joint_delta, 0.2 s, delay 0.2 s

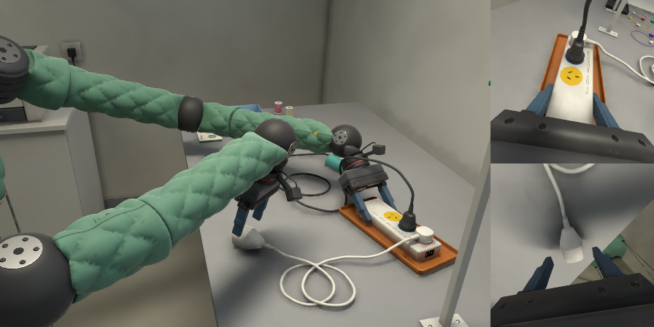R joints 80 -1 -85 76 -88 98 -92, 713 271 63, -25 -5 -97, -17 -98 9, 75. L joints 49 52 -44 74 -83 51 -44, 979 476 23, 57 -55 -61, -70 -72 0, 68. Torso joints 542. Camera 1001 -460 610, -33 83 -46, 93 37 0

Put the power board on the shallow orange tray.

R477502490498478490482500 L496500503501503494495490
